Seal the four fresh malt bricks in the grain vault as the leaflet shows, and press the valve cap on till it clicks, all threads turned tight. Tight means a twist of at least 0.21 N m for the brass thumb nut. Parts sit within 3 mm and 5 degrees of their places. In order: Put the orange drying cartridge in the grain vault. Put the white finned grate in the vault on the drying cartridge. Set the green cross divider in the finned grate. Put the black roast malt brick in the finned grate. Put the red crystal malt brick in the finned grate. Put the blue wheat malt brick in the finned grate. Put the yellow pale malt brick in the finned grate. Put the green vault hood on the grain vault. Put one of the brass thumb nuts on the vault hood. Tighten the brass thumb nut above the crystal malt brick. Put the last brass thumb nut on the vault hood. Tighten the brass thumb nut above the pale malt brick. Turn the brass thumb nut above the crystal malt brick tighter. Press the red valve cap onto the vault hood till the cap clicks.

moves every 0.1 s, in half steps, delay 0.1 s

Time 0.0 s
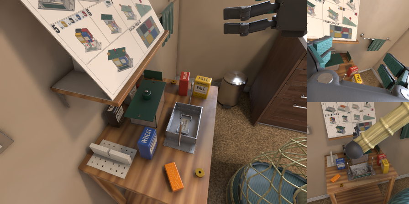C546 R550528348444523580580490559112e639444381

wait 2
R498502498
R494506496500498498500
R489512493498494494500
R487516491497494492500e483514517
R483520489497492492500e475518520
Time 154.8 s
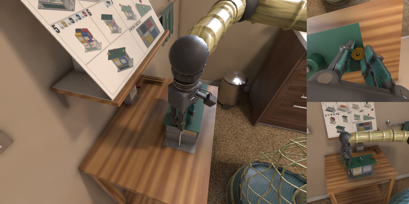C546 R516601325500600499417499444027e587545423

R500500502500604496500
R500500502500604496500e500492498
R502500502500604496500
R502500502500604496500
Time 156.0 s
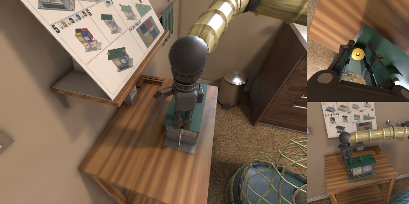C546 R516601325500600499517501598027e588536422

R502500500500604498500
R502500500500604498500e504484500
R502500500500604498500
R502500500500604496500
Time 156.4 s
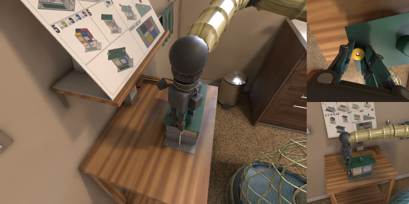C546 R516601325500600499582501557027e589532421

R502500500500602496500
R502500500500586498500e502482494
R502500500500566498500
R502500500500538498500
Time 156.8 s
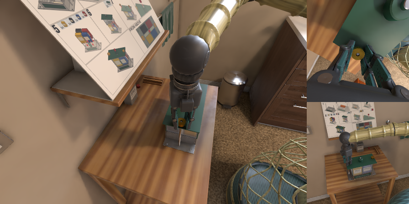C546 R516601325499600499600501498027e590527420

R502500500500514498500
hold
hold
R502500500500494498510
R502500500500486498500
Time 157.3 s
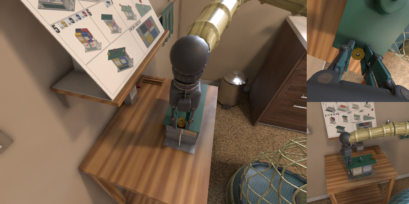C546 R516601325499600499598501481027e590525420

R500500500502466498500
R498498500502442500500
R500500498500420502500
R502500500500406502500e497528508
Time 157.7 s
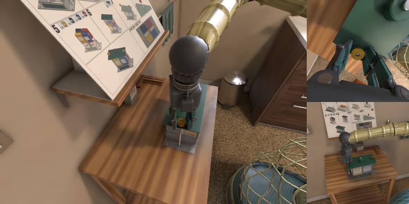C546 R516601325500600499600500499037e590527420

R502500500502398502500
R498500500502396502500
R500500498502396502500
R500500500500398502500
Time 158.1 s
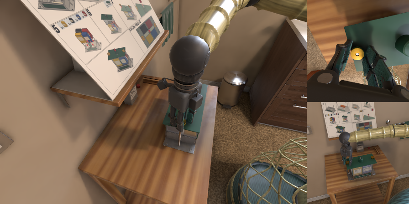C546 R516601325499600500569500572037e589532421

R500500502500398502500e498524506
R500500500502398502500
R500500498502398502500
R500500498500398502500
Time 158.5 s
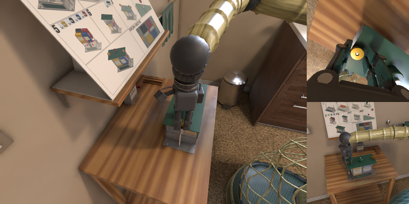C546 R516601325499600500499500600037e589536422

R500500500500398502500e501520508
R500500502500398504500
R500500500502398504500
R500500500502398502500e498520502
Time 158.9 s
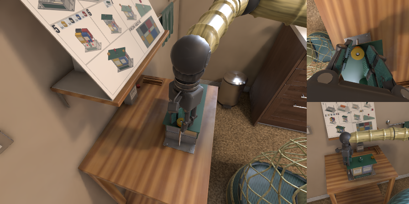C546 R516601325498600499430499571037e588540423

R500498500502398502500
R500500500500398502500
R502500500502396502500
R500500500502398502500
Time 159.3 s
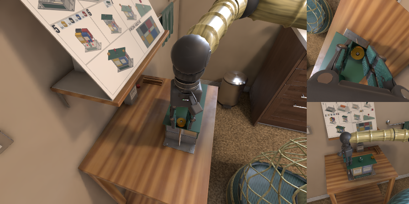C546 R516601325498600498400498501037e588543424

R500500500502398502500e498516500
R500500500500398502500
R500500500500398502500
R500500500502398502500
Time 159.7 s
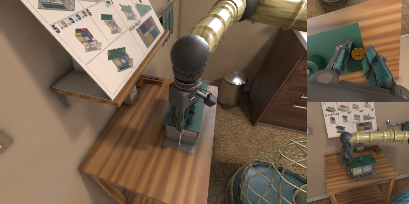C546 R516601325499600497428497431037e588546424

R500500498502398502500
R500500498502398502500e498512498
R500500500500396502500
R500500500500400502500
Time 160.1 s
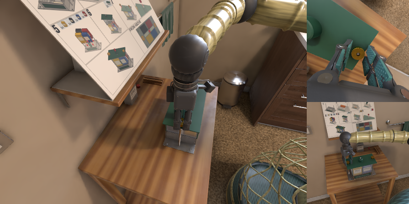C546 R516601325500600498487498401037e588548423

R500498500500418502500
R502500498502442502500
R502500500502468502500
hold
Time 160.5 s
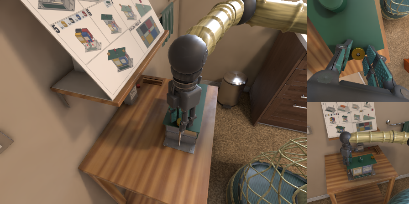C546 R516601325500600498551498414037e587549423

R500498500
Re498508498
hold
hold
